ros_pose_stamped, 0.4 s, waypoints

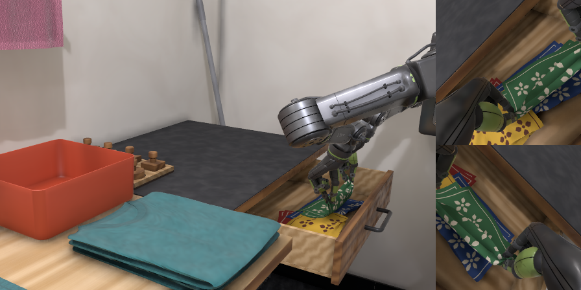R 331 -106 700, -26 -1 -97, 94 23 -25, 0, tips 9 40 124, 16 53 126, 6 45 63, -10 43 56, -22 41 51. L 315 90 701, -26 -2 -97, -96 10 26, 0, tips 16 -41 125, 16 -55 126, 7 -45 63, -10 -43 56, -22 -42 51. Base. Camera -120 1291 1201, 55 -79 -27, -82 -57 2
right_pose: {position: {x: 0.3311, y: -0.1065, z: 0.7003}, orientation: {x: -0.614, y: -0.779, z: 0.085, w: 0.100}}
right_gripper: {position: 0.0000}
right_thumb: {thumb_x: 0.0086, thumb_y: 0.0399, thumb_z: 0.1243}
right_index: {index_x: 0.0163, index_y: 0.0531, index_z: 0.1261}
right_middle: {middle_x: 0.0063, middle_y: 0.0447, middle_z: 0.0630}
right_ring: {ring_x: -0.0100, ring_y: 0.0428, ring_z: 0.0561}
right_little: {little_x: -0.0216, little_y: 0.0414, little_z: 0.0509}
left_pose: {position: {x: 0.3152, y: 0.0895, z: 0.7009}, orientation: {x: 0.668, y: -0.733, z: -0.080, w: 0.105}}
left_gripper: {position: 0.0000}
left_thumb: {thumb_x: 0.0160, thumb_y: -0.0408, thumb_z: 0.1250}
left_index: {index_x: 0.0161, index_y: -0.0547, index_z: 0.1261}
left_middle: {middle_x: 0.0067, middle_y: -0.0448, middle_z: 0.0631}
left_ring: {ring_x: -0.0104, ring_y: -0.0429, ring_z: 0.0557}
left_little: {little_x: -0.0219, little_y: -0.0416, little_z: 0.0510}
base: {forward: 0.0000, left: 0.0000, turn_left: 0.000}

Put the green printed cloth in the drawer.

right_pose: {position: {x: 0.3030, y: -0.1086, z: 0.6737}, orientation: {x: -0.613, y: -0.780, z: 0.080, w: 0.094}}
right_gripper: {position: 0.0003}
right_thumb: {thumb_x: 0.0167, thumb_y: 0.0598, thumb_z: 0.1171}
right_index: {index_x: 0.0203, index_y: 0.0334, index_z: 0.1183}
right_middle: {middle_x: 0.0063, middle_y: 0.0445, middle_z: 0.0631}
right_ring: {ring_x: -0.0101, ring_y: 0.0431, ring_z: 0.0559}
right_little: {little_x: -0.0209, little_y: 0.0406, little_z: 0.0516}
left_pose: {position: {x: 0.2878, y: 0.0877, z: 0.6738}, orientation: {x: 0.669, y: -0.733, z: -0.077, w: 0.099}}
left_gripper: {position: 0.0005}
left_thumb: {thumb_x: 0.0170, thumb_y: -0.0608, thumb_z: 0.1169}
left_index: {index_x: 0.0200, index_y: -0.0350, index_z: 0.1180}
left_middle: {middle_x: 0.0066, middle_y: -0.0445, middle_z: 0.0631}
left_ring: {ring_x: -0.0097, ring_y: -0.0426, ring_z: 0.0560}
left_little: {little_x: -0.0213, little_y: -0.0408, little_z: 0.0513}
base: {forward: -0.0003, left: 0.0004, turn_left: 0.001}
